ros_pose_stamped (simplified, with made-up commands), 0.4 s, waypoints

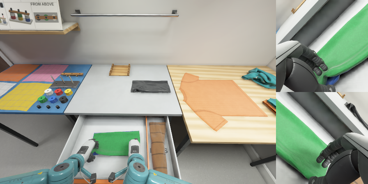R 353 22 684, 11 0 -99, 99 0 11, 32, tips 15 23 124, 21 70 125, 4 70 125. L 350 224 683, 11 0 -99, -99 1 -11, 33, tips 15 -23 124, 21 -70 125, 4 -71 125. Base. Head 0 45. Camera 179 0 1292, 71 0 -71, 0 -100 0
right_pose: {position: {x: 0.3527, y: 0.0219, z: 0.6841}, orientation: {x: 0.707, y: 0.705, z: 0.040, w: 0.039}}
right_gripper: {position: 0.0317}
right_thumb: {thumb_x: 0.0151, thumb_y: 0.0235, thumb_z: 0.1241}
right_index: {index_x: 0.0213, index_y: 0.0701, index_z: 0.1252}
right_middle: {middle_x: 0.0043, middle_y: 0.0702, middle_z: 0.1252}
left_pose: {position: {x: 0.3501, y: 0.2240, z: 0.6826}, orientation: {x: -0.704, y: 0.708, z: -0.037, w: 0.039}}
left_gripper: {position: 0.0325}
left_thumb: {thumb_x: 0.0149, thumb_y: -0.0229, thumb_z: 0.1244}
left_index: {index_x: 0.0213, index_y: -0.0701, index_z: 0.1252}
left_middle: {middle_x: 0.0039, middle_y: -0.0708, middle_z: 0.1252}
base: {forward: 0.0000, left: 0.0000, turn_left: 0.000}
head: {pan: 0.001, tilt: 0.785}

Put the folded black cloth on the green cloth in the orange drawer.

right_pose: {position: {x: 0.4314, y: -0.0262, z: 0.8026}, orientation: {x: 0.706, y: 0.701, z: 0.070, w: 0.069}}
right_gripper: {position: 0.0322}
right_thumb: {thumb_x: 0.0151, thumb_y: 0.0234, thumb_z: 0.1241}
right_index: {index_x: 0.0212, index_y: 0.0709, index_z: 0.1258}
right_middle: {middle_x: 0.0043, middle_y: 0.0701, middle_z: 0.1257}
left_pose: {position: {x: 0.4321, y: 0.1747, z: 0.8020}, orientation: {x: -0.702, y: 0.706, z: -0.067, w: 0.069}}
left_thumb: {thumb_x: 0.0148, thumb_y: -0.0230, thumb_z: 0.1244}
left_index: {index_x: 0.0213, index_y: -0.0700, index_z: 0.1252}
left_middle: {middle_x: 0.0039, middle_y: -0.0714, middle_z: 0.1255}
base: {forward: 0.0000, left: 0.0001, turn_left: 0.000}
head: {pan: 0.003, tilt: 0.784}
